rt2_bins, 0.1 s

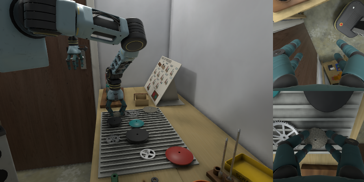R 436 -103 791, 0 0 -100, -76 64 0, 36, tips 19 -28 131, 19 25 132, -19 25 131, -19 -24 131. L 451 278 999, 0 0 -100, -87 -50 0, 80, tips 19 48 131, 19 -48 131, -19 -48 131, -19 48 131. Base. Camera -158 -746 1201, 73 61 -32, 64 -77 -1

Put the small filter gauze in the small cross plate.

0 128 128 128 128 128 128 109 128 130 128 128 128 128 128 128 128 128 127 128 128 128 128 128 128 128 71 128 128 128 128 128 128 128 128 128 128 128 128 128 128 128
